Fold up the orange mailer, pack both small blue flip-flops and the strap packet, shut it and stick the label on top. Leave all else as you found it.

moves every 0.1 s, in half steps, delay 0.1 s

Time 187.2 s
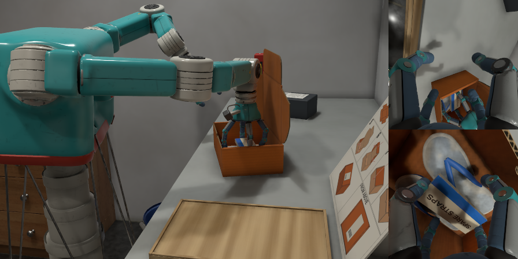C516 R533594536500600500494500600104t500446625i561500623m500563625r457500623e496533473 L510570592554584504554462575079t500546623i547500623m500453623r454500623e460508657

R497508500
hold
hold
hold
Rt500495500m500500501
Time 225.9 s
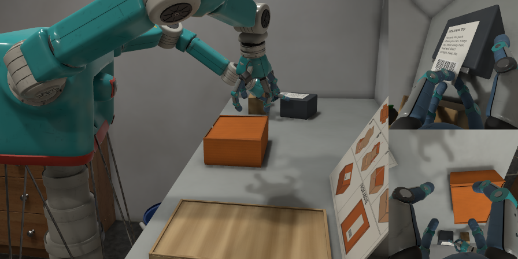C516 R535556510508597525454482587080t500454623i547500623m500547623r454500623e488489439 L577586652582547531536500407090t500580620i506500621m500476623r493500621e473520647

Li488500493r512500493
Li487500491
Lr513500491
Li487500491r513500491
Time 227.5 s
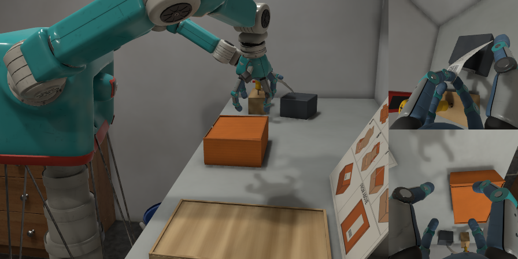C516 R535556510508597525454482587080t500454623i547500623m500547623r454500623e488489439 L569563645582547531536500407090t500580620i504500621m500476623r495500621e465504652

hold
hold
hold
Rt500504500i496500500m500496500r504500500 L479494460503496500500
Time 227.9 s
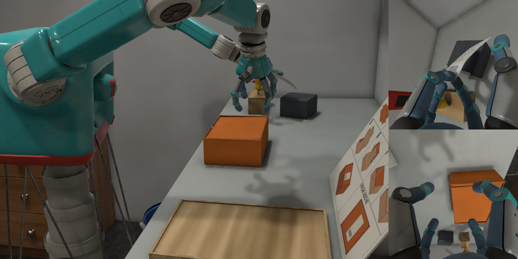C516 R536556510508597525454482587080t500454623i547500623m500547623r454500623e488489439 L568560641582547531536500407090t500580620i504500621m500476623r496500621e465502651

Rt500512500i488500500m500488500r512500500 L458492424503492500500
Rt500512500m500488500r512500500 L450490409500492500500
Rt500512500i488500500m500488500r512500500 L448492410502492501500
Rt500503500i495500499m500496499r505500499 L450492414502490501500
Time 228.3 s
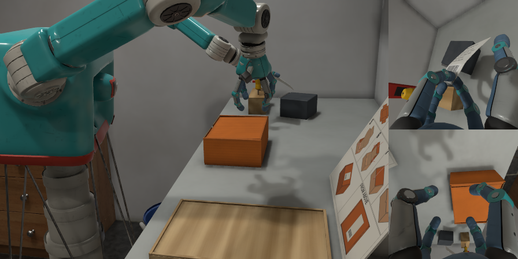C516 R535556509508597525454482587062t500463623i539500623m500539623r462500623e488489439 L561559628581547535540501408090t500580620i504500621m500476623r496500621e467500648

Rt500511497i483500495m500483495r517500495 L450490411502490501500
Rt500501500i497500500m500497500r502500500 L450492411502490501500
Rt500510497i486500496m500486496r514500496 L450494411502490501500
Rt500498501i503500502m500503502r496500502 L453494411502490501500e540488436
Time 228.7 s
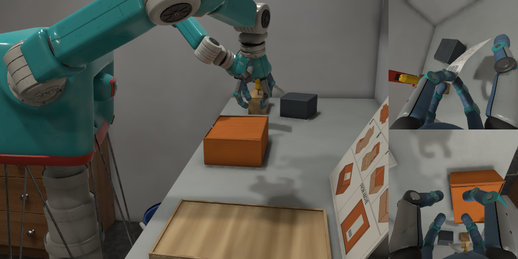C516 R535556510508597525454482587041t500472621i527500621m500526621r474500621e488489439 L550558608578548542546502411090t500580620i504500621m500476623r496500621e474498639

Rt500505499i492500498m500492498r508500498 L453494411502490501500e539488428
Rt500496502i506500502m500506502r494500502 L453494411502490501500
Rm500505502 L453496411502490501500
Ri506500502 L454500412502490501500
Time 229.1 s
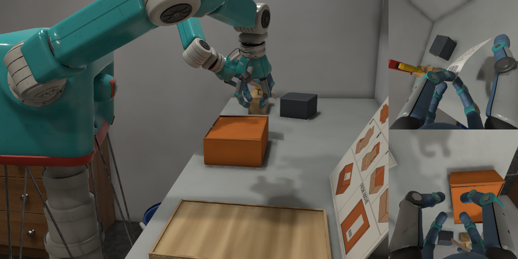C516 R535556510508597525454482587036t500474622i523500621m500523621r477500621e488489439 L540557588574548548553503415090t500580620i504500621m500476623r496500621e483496624

Rr496500501 L454502412500490503500e523486398
L456504411500490503500e509466377
L457504409502488501500e496462367
L457508412502488501500e487472372
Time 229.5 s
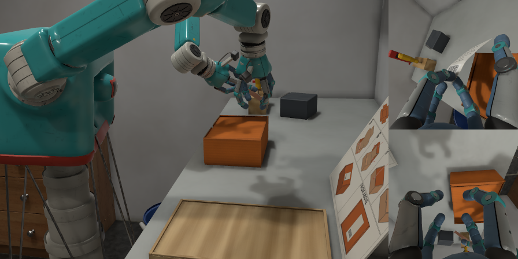C516 R536556510508597525454482587045t500471623i529500623m500529623r471500623e488489439 L530558569569548553559505419090t500580620i504500621m500476623r496500621e488493601

L462508416502492501500e481484382
L469512423502494501500e480498401
L479514436e488512431
L489510464e495512464
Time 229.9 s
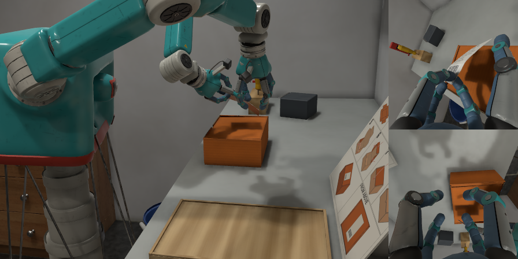C516 R535556509508597525454482587045t500471623i529500623m500530623r470500623e488489439 L522560550565548559564506424090t500580620i504500621m500476623r496500621e484489575

Le498504487
L497496500
hold
hold
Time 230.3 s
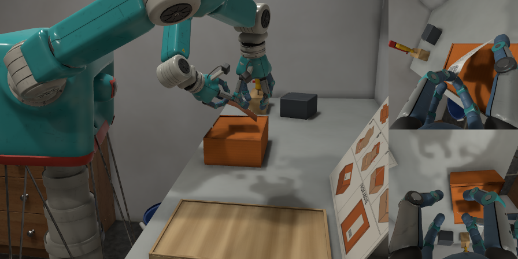C516 R535556510508597525454482587045t500471623i529500623m500530623r470500623e488489439 L521562545565548559564506424090t500580620i504500621m500476623r496500621e483490570

hold
L501514498
L503528497e516536500
L497530495e520546504
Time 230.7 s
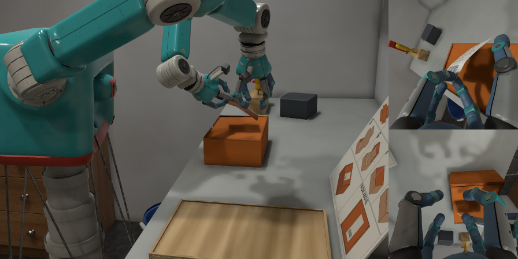C516 R535556510508597525454482587045t500471623i529500623m500530623r470500623e488489439 L521562545565548559564506424090t500580620i504500621m500476623r496500621e483491570

R499500507 L488526492498498499500
R504508538494498500500 L484524491
R511520573490494502500 L484526491e508532494
R512526593490492502500 L488526495e508532497
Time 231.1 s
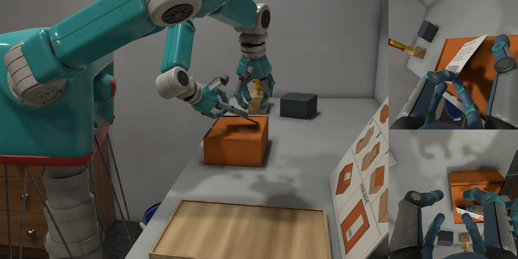C516 R536557513507597523453483587045t500471623i529500623m500530623r470500623e490490443 L519570543565548559565506424090t500580620i504500621m500476623r496500621e486499569

R512526593490492502500 L490526494e507532495
R509524584490494502500 L487522491e507534495
R504528581489494501500 L488520495e504526493
R496534565489496501500 L494512498
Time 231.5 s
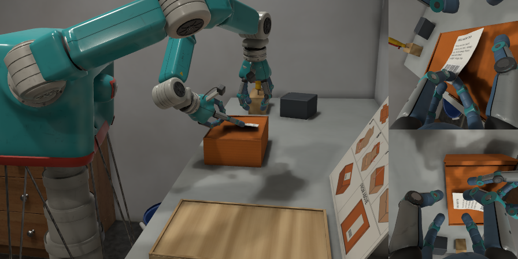C516 R539563532503599516449488585045t500471623i529500623m500530623r470500623e493498467 L517576542565548559565506424090t500580620i504500621m500476623r496500621e488506568

R488540550490498502500
R483544541490500502500
R483542535492500501500
R487526521494500500500
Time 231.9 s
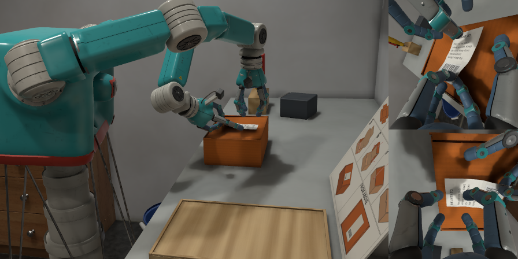C516 R537573544501600508447494585045t500471623i529500623m500530623r470500623e492507484 L516578542565548559565506424090t500580620i504500621m500476623r496500621e488508567

hold
hold
hold
hold
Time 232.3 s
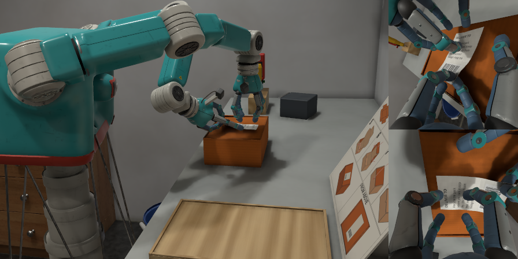C516 R535577547501600505447496585045t500471623i529500623m500530623r470500623e491510488 L516578542565548559565506424090t500580620i504500621m500476623r496500621e488508567

hold
R499496502
R500494500
hold
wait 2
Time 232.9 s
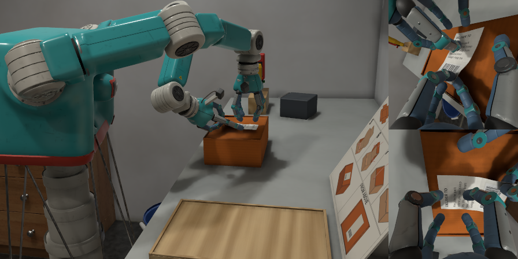C516 R535576547501600505447496585045t500471623i529500623m500530623r470500623e491510488 L516578542565548559565506424090t500580620i504500621m500476623r496500621e488508567

R499498502
Re503508500
R497498500e507512492
R497504497498500499500e505514497
R494518498494498500500e500520506
